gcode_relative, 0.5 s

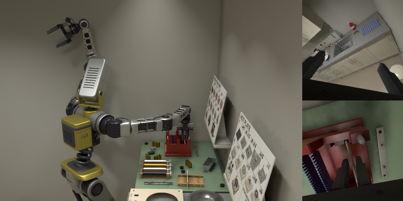R 596 -265 938, 0 1 -100, 70 -72 -1, 15. L -21 277 1624, -78 47 -42, 59 31 -75, 110. Base. Camera -906 -1544 1806, 65 70 -29, 73 -68 -1

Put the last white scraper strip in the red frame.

T1 G91 G1 X-3.7 Y-2.6 Z16.9
